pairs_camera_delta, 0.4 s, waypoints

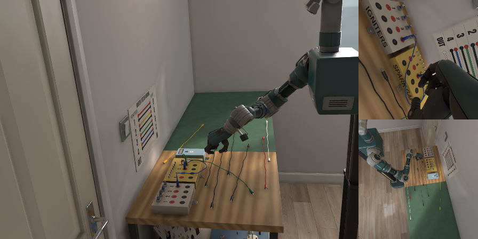R 166 152 1597, 2 74 67, -99 13 -11, 10, tips 18 29 107, 18 65 107, 6 43 74, -10 40 66, -22 39 59. Base. Camera 851, -8 -94 -34

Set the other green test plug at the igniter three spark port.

position x=+81 y=+38 z=-32 rotation rx=-24.7 ry=+5.5 rz=-1.5 grip=-1 thumb thumb_x=+0 thumb_y=+0 thumb_z=+0 index index_x=+0 index_y=+0 index_z=+0 middle middle_x=+0 middle_y=+0 middle_z=+0 ring ring_x=+0 ring_y=+0 ring_z=+0 little little_x=+1 little_y=+0 little_z=+0 | base forward=+0 left=+0 turn_left=+0.0
